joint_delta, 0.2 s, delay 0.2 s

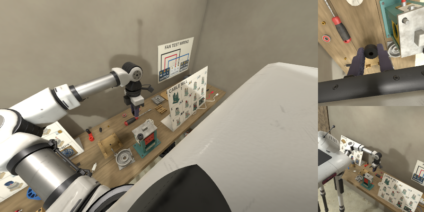R joints -26 105 81 114 73 98 5, 603 -212 190, 0 12 -99, -100 7 1, 26. Torso joints 662. Base. Camera 232 -54 608, 54 -48 -69, -66 -75 0

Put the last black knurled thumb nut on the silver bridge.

R542552491538409480206492 B500500500
